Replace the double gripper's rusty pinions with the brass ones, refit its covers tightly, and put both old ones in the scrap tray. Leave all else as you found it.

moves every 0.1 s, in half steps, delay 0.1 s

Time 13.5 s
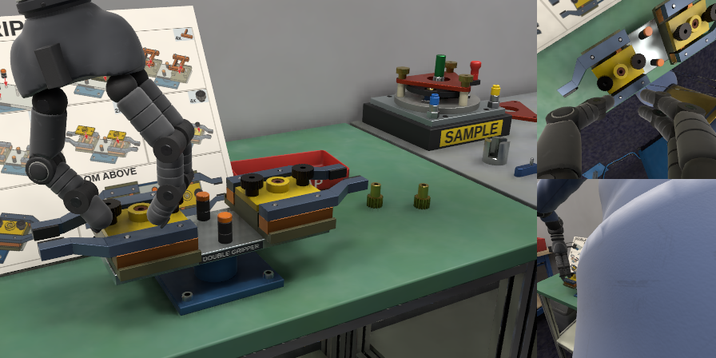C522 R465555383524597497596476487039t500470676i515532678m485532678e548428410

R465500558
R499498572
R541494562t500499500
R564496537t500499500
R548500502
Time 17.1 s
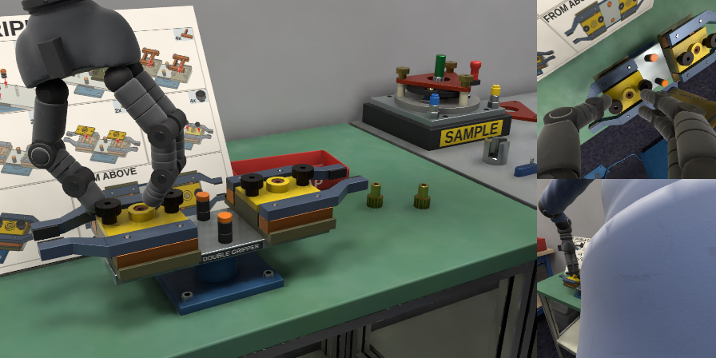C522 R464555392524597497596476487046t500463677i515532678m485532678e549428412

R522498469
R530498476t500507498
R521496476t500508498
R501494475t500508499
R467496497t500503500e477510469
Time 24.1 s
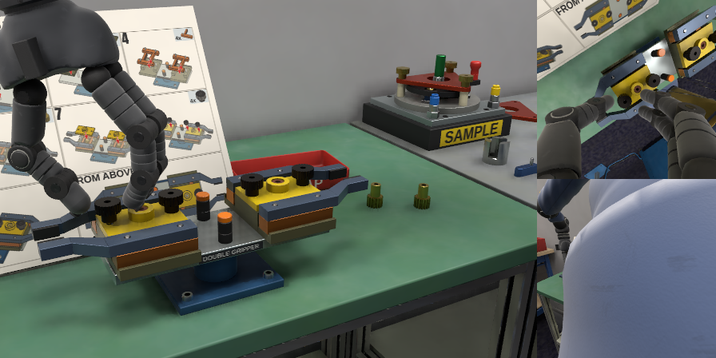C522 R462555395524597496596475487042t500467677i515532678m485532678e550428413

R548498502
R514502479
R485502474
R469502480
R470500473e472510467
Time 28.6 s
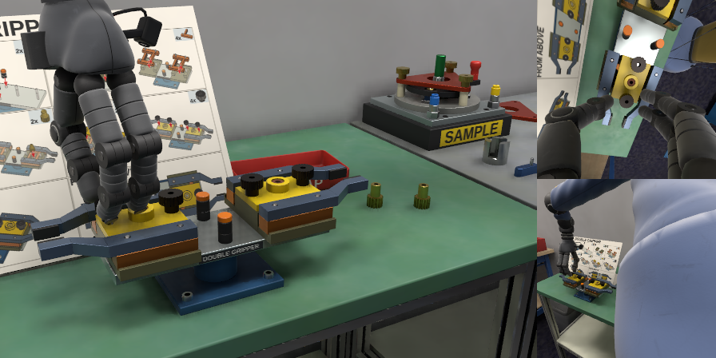C522 R460555391508599491565488425042t500467677i515532678m485532678e555438435

R504500498506566504500i500495500m500495500e506526533
R504502498511588503500t500505500i500495500m500495500
R504502498511594503500t500505500i500495500m500495500
R503508496511568503500t500505500i500495500m500495500
R500508496513528503500t500505500i500495500m500495500
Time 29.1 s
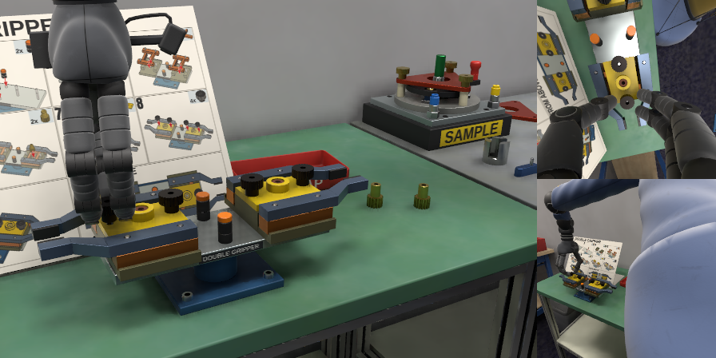C522 R461556392500600495505495400027t500474677i515525678m485525678e557445442

R499506494509504500500t500505500i500495500m500495500
Rt500505500i500495500m500495500
Rt500505500i500495500m500495500
Rt500499500i500495500m500495500
Rt500501500i500499500m500499500
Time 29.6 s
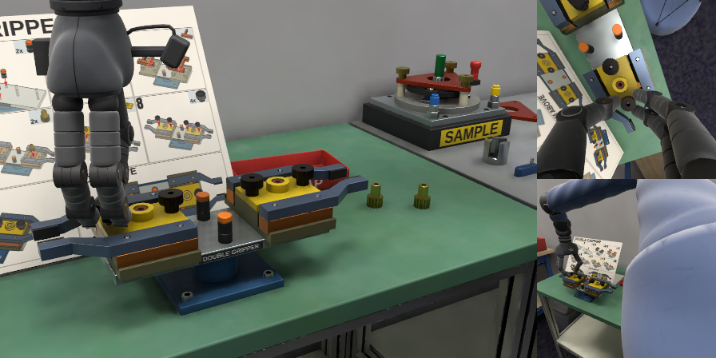C522 R461558391500600500499500400016t500480677i515518678m485519679e555444440

Rt500504499i500498499m500497499
R501498497500492500500t500508497i500496498m500495498e498494492
R501496497500480500500t500509496i500495497m500494497e499490489
R501494497502468499500i500495498
R498492496500460500500t500508497i500494498m500493497
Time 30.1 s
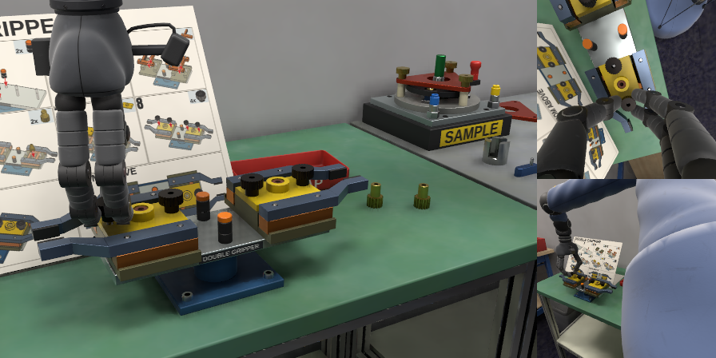C522 R461557391500600500513500401014t500482676i515517678m485518678e555442438

R498488496500462500500m500493498
R501484497500470500500
R501480497500482500500
R501476497t500506499i500495499m500494499
R501482497t500505499i500496499m500495498
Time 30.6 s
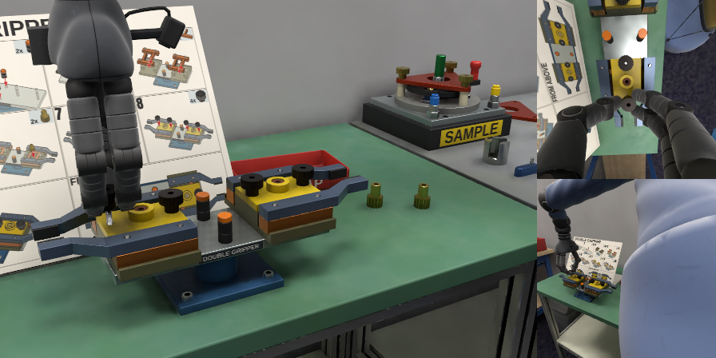C522 R461554391500600500535500406014t500482676i515517678m485518678e557439437

hold
R499498498
hold
hold
R507490505t500505498m500496499
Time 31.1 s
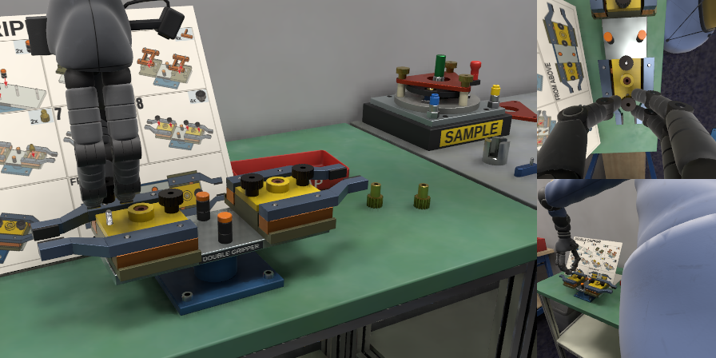C522 R461552391500600500535500406014t500481677i515517678m485518678e557438436

R516482519500502500500i500497499
R533480542500504500500e536484527
R547484561500506500500t500504499
R561486579500506500500
R571492592500508500500
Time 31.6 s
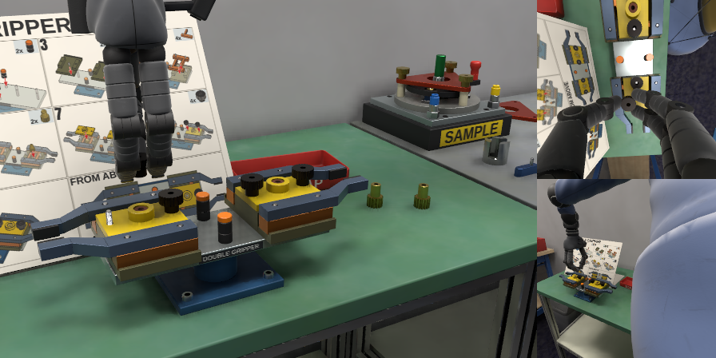C522 R471549405500600500532500405014t500481677i515517678m485519678e569434446

R574496597502508499500e578498566
R572496598501508497500e579498558
R568496598501508497500e579500554
R564498600502508499500t500506498e577504550
R564498604502508499500t500505498e576506547
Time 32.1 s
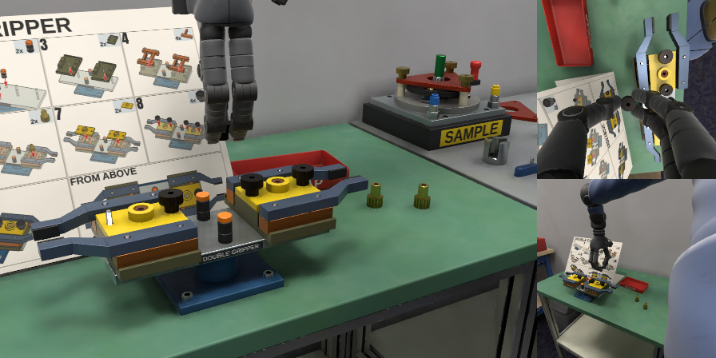C522 R490549432500600500524500403014t500481677i515517678m485518678e592434462

R564496607499508498500e576508544
R560496604501508497500t500504498m500496499e571508538
R558498605502508499500e566508533
R557498608502508499500e565510530
R555496607502508499500e558512526
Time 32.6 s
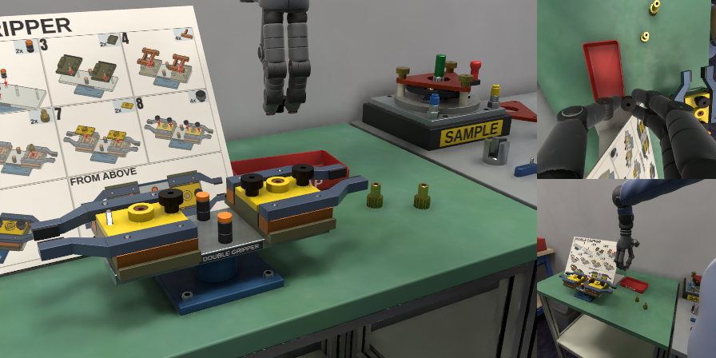C522 R507549462500600499517499401014t500481676i515517678m485519678e613436472

R554496610502508499500t500504499e555512524
R552498610502508499500e549512522
R552504610502510499500e543518523
R550510607502508499500t500505498e536522522
R549522605504508498500e531526522
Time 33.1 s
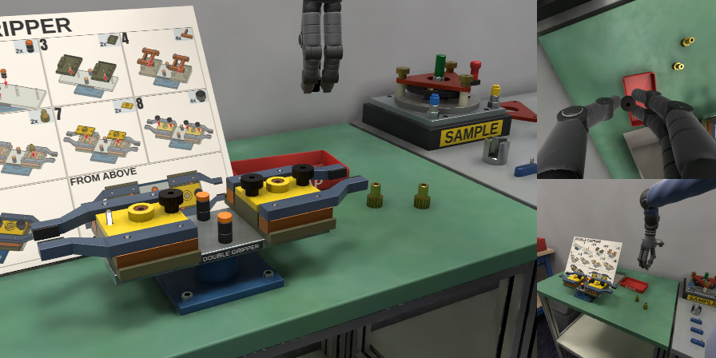C522 R521550493500600499509499400015t500481677i515517678m485518678e627439479

R548536603504508498500e526534525
R541554589502508499500e518542527
R535568572502508499500t500505498m500495498e512546528
R525578553503506501500e505548527
R514576531503504501500
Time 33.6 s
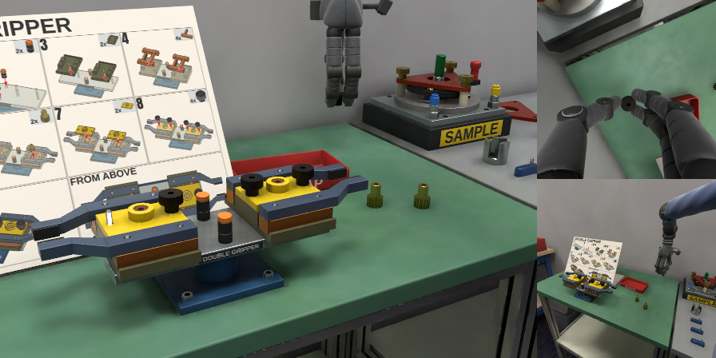C522 R532566516500600499502499400014t500481676i515517678m485518678e633450485

R508568512i500496499e498554526
R503556501e501562529
R501542497e503552523
R501528497
R498514496
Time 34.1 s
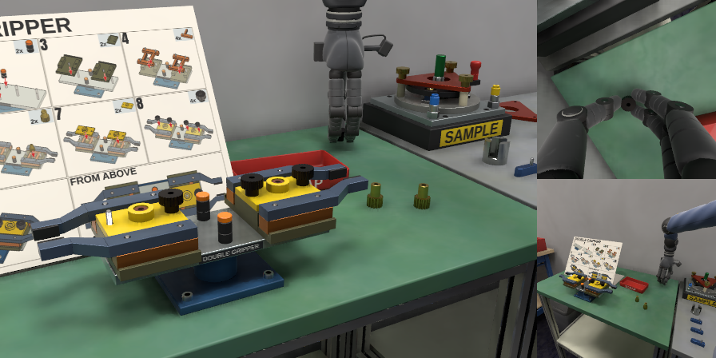C522 R533581518500600500501500400014t500481676i515517678m485518678e633461491

R500506496
hold
R501498497
hold
hold
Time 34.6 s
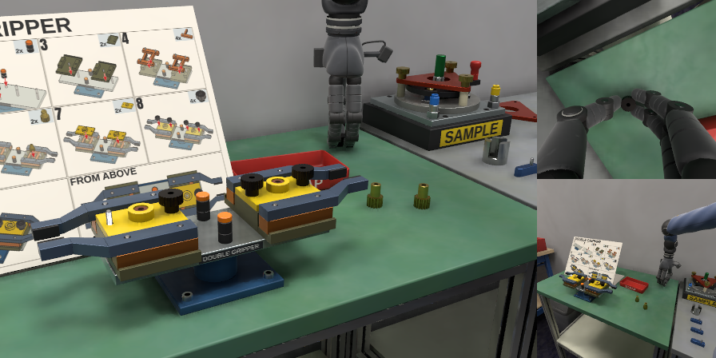C522 R533582518500600500501500400014t500481676i515517678m485518678e633462491

R499496498t500503499i500498499m500497499
Rt500501500i500499500m500499500
R501492497t500499500i500501500m500501500
R501488497t500498500i500503500m500503500
R500480496t500497500i500504500m500504500
R498470496t500495500i500507500m500506500
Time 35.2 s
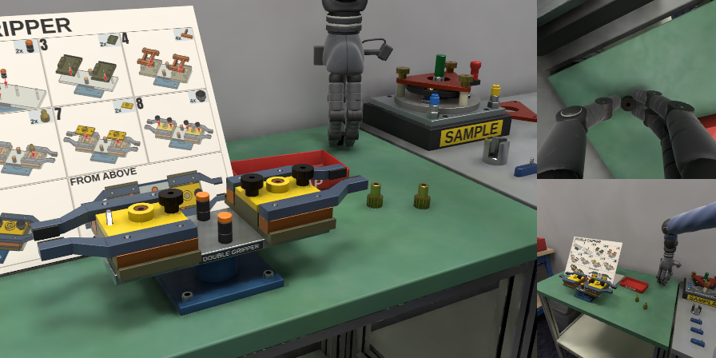C522 R533580518500600500501500400019t500479677i515520678m485521678e634461491

R498452496t500491500i500510500m500508500
R495436491500498500500i500508500
R491418478500494500500e494460480
R483404462500492500500e489450474
R471406439499492498500e480452474
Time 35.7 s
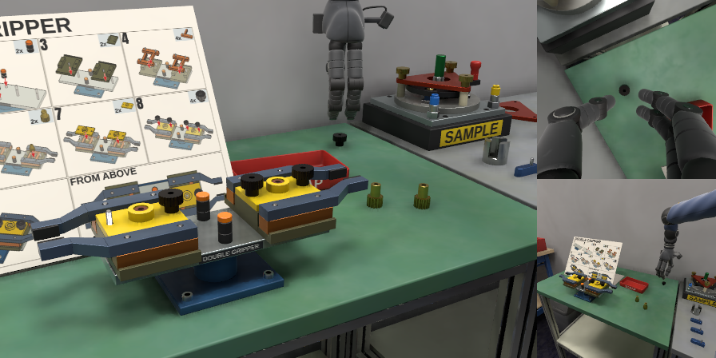C522 R531562514499600500505500400036t500470677i515529678m485528678e634451486

R463420418499492498500e472460476
R454442405500492500500e463468476
R450456393500490500500e457474477
R448470390499490498500e450468472
R445478384499490498500e444456461
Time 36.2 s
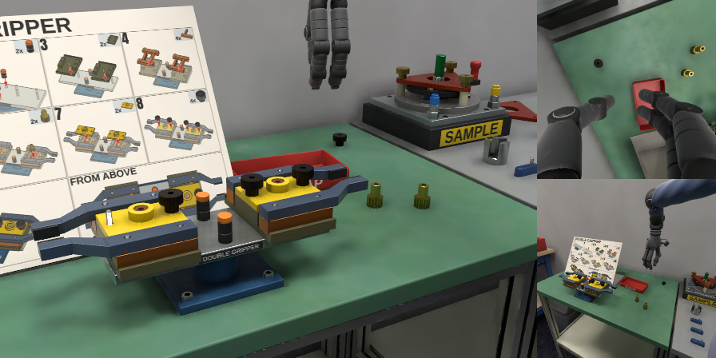C522 R520548491500600501512501401037t500470677i515529678m485529678e628442480

R445488384500492500500e444468466
R445494384498492501500e444486475
R446498386498490501500e440496479
R446498386498490501500e439496477
R445498384498490501500e435498475
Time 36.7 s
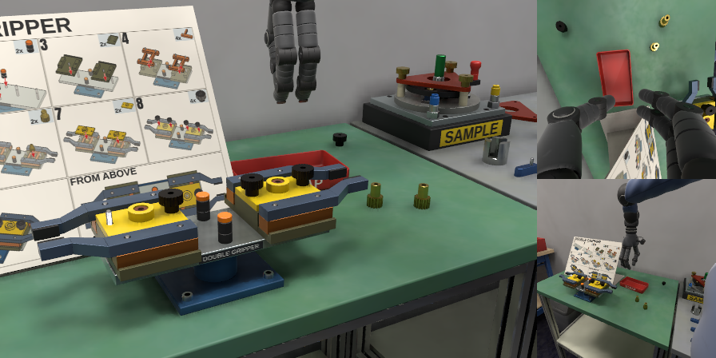C522 R505546461500600501521501402037t500470677i515529678m485529678e612434471

R445498384498490501500e432500472
R446498386498492501500e432500467
R446498386498492501500e430500464
R448500385498490501500e429502462
R448500390498490501500e428504460
